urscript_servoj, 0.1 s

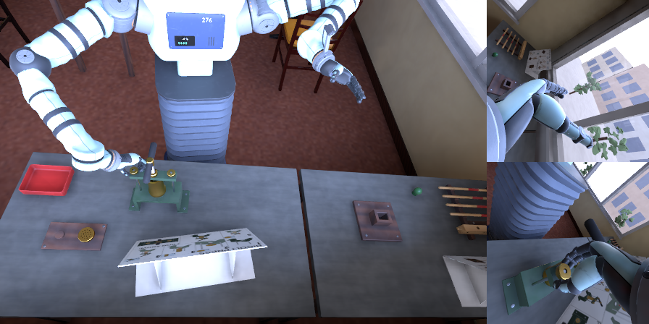R joints 63 64 -80 86 146 -75 -71, 420 -243 236, -1 -1 -100, -37 93 -1, 31, tips 13 17 105, 20 61 105, 5 61 105. L joints -13 117 17 138 37 -78 -117, 456 361 617, 94 -29 17, -33 -88 35, 81, tips 13 10 103, 18 -89 104, 3 -89 105. Torso joints 377. Base. Camera 954 -74 1094, -52 21 -83, 18 98 13
servoj([1.0939, 1.1141, -1.3990, 1.5063, 2.5562, -1.3096, -1.2478]) # right
rq_move(157) # right
set_thumb([0.013, 0.017, 0.105]) # right
set_index([0.020, 0.061, 0.105]) # right
set_middle([0.005, 0.061, 0.105]) # right
servoj([-0.2327, 2.0403, 0.2903, 2.4108, 0.6469, -1.3552, -2.0378]) # left
rq_move(0) # left
set_thumb([0.013, 0.010, 0.103]) # left
set_index([0.018, -0.089, 0.104]) # left
set_middle([0.003, -0.089, 0.105]) # left
set_torso([0.377])
set_base([0.000, 0.000, 0.0000])

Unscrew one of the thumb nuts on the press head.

servoj([1.0733, 1.2483, -1.4460, 1.6997, 2.3736, -0.8824, -0.9805]) # right
rq_move(159) # right
set_thumb([0.012, 0.017, 0.105]) # right
set_index([0.020, 0.060, 0.105]) # right
servoj([-0.2268, 2.0371, 0.2910, 2.4094, 0.6534, -1.3543, -2.0458]) # left
set_torso([0.376])
set_base([0.000, 0.000, 0.0003])
